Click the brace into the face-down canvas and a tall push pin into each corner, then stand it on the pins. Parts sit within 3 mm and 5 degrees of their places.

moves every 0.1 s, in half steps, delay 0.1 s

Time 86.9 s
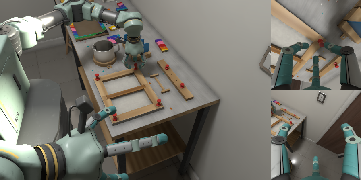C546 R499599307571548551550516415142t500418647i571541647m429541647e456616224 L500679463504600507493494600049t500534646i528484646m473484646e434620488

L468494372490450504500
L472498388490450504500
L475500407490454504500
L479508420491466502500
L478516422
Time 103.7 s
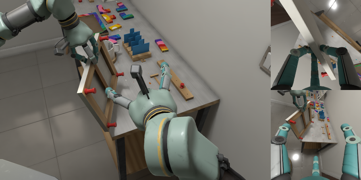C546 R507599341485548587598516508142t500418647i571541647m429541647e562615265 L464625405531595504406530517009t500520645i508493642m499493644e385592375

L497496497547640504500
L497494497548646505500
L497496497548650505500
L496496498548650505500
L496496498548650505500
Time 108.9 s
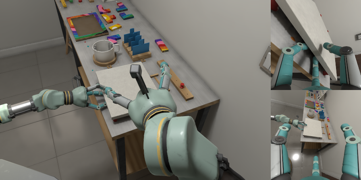C546 R507599341485548587598516508142t500418647i571541647m429541647e562616265 L467688423589527537525404510050t500533647i527484647m471483646e356663360

L467496484m502501500
L457496479
L445496475
L429496470
L418496463
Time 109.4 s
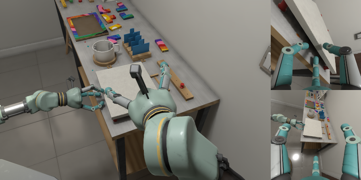C546 R507599341485548587598516508142t500418647i571541647m429541647e562616265 L459688420589527537525404510046t500531647i527484647m473484646e347664358

L422496465
L436496468
L459496478
hold
hold
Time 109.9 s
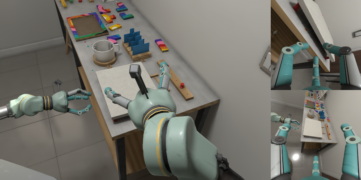C546 R506599341485548587598516508142t500418647i571541647m429541647e562616265 L447689414589527537525404510046t500531647i527484647m473484646e336664354

hold
hold
hold
hold
hold
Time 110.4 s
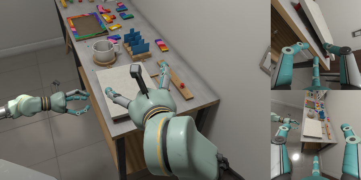C546 R507599341485548587598516508142t500418647i571541647m429541647e562616265 L447689414589527537525404510046t500531647i527484647m473484646e336664354

hold
hold
hold
hold
hold
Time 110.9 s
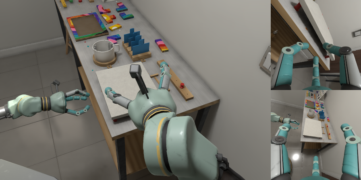C546 R507599341485548587598516508142t500418647i571541647m429541647e562616265 L447689414589527537525404510046t500531647i527484647m473484646e336664354

done
